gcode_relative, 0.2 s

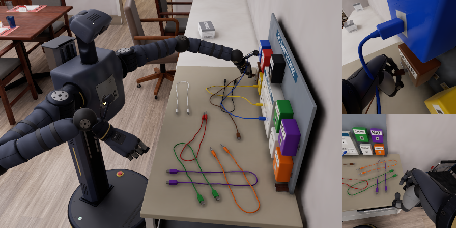R 439 -250 224, 3 50 -86, 100 -7 0, 14, tips 18 26 107, 18 67 108, 6 43 75, -10 40 67, -21 39 59. L 572 759 44, 42 8 -90, 24 -97 3, 1, tips 17 -38 105, 18 -63 108, 6 -45 63, -10 -43 56, -22 -42 51. Base. Camera 949 -911 941, -40 72 -57, 88 47 -4

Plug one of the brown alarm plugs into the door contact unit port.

T1 G91 G1 X0.0 Y0.0 Z0.0 A0.0 B0.0 C0.0 S14.5
T2 G91 G1 X-2.0 Y-0.7 Z0.1 A0.0 B0.0 C0.0 S0.0
T2 M100 (thumb) -4.9 18.7 18.8
T2 M100 (index) -7.2 -22.8 22.7
